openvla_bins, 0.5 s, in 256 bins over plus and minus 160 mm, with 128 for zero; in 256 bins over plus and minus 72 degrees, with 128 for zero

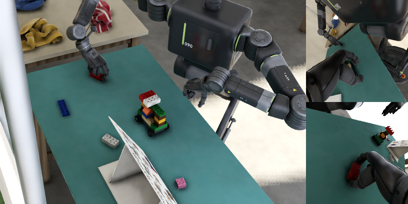R -257 -130 2021, -8 72 69, 85 41 -33, 61, tips 15 8 124, 24 84 125, 6 84 125, -10 40 66, -22 39 59. L 170 -8 1752, -8 72 69, 57 60 -56, 44, tips 15 -17 124, 23 -76 126, 7 -77 125, -10 -40 66, -21 -40 59. Base. Camera 1341, 8 -72 -69

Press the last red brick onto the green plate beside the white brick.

132 118 113 128 127 127 115 129 143 125 127 120 127 128 119 127 128 128 123 129 128 125 128 128 128 128 128 128 116 128 128 128 128 128 128 128 128 128 128 128 128 128 128 128 128 128 128
